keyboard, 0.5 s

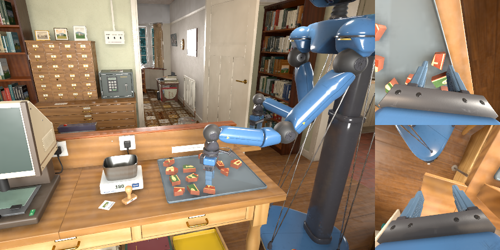R 450 548 1388, 0 100 0, -76 0 -65, 72. L 103 572 877, 0 100 0, -28 0 -96, 47. Base. Camera 642, 0 34 94, 100 0 0

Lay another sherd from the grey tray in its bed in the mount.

L> a1 f25 s1
